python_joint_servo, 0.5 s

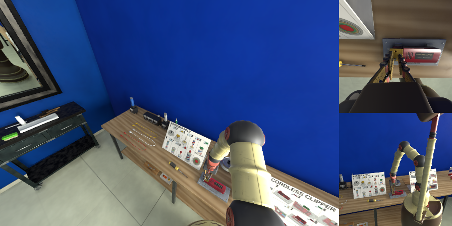R joints 24 15 46 99 0 20 18, 448 -184 70, -1 0 -100, -66 -75 0, 14. Torso joints 306. Base. Camera 64 175 1014, 80 -13 -59, -16 -99 0
arm.servo_j([0.416, 0.266, 0.803, 1.728, -0.006, 0.346, 0.308])
arm.gripper.move(0.014)
torso.move(0.306)
base.move(0.000, 0.000, 0.000)

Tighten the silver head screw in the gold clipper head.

arm.servo_j([0.399, 0.266, 0.801, 1.734, -0.015, 0.344, -0.835])
